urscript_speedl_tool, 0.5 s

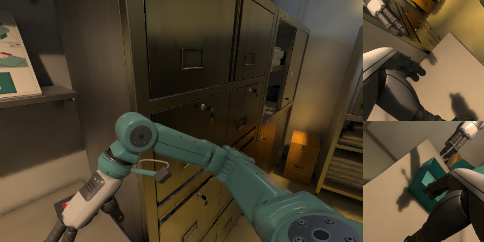R -171 326 235, -13 99 11, -66 -1 -75, 96, tips 15 -9 124, 21 103 125, 4 104 126. L -364 329 4, -14 99 10, -61 0 -79, 83, tips 15 3 124, 21 -95 126, 4 -96 126. Base. Head -52 20. Camera 633, 0 34 94, 100 0 0

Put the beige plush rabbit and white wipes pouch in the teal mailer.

speedl(in_tool([0.000, 0.000, 0.000, 0.00, 0.00, 0.00]), a=5) # right
rq_move(0) # right
set_thumb([0.000, 0.000, 0.000]) # right
set_index([0.000, 0.000, 0.000]) # right
set_middle([0.000, 0.000, 0.000]) # right
speedl(in_tool([0.000, 0.000, 0.000, 0.00, 0.00, 0.00]), a=5) # left
rq_move(33) # left
set_thumb([0.000, 0.000, 0.000]) # left
set_index([0.000, 0.000, 0.000]) # left
set_middle([0.000, 0.000, 0.000]) # left
set_base([-0.032, -0.318, -0.012])
set_head([0.00, 0.00])
